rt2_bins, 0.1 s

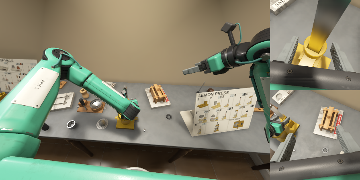R 535 -211 447, 54 46 -70, 65 -76 -1, 80. L 570 106 136, 75 27 -60, 34 -94 1, 64. Base. Camera 136 6 701, 69 6 -72, 9 -100 0

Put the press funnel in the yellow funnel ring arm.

0 128 128 128 128 128 128 70 124 126 130 128 128 128 107 128 128 128
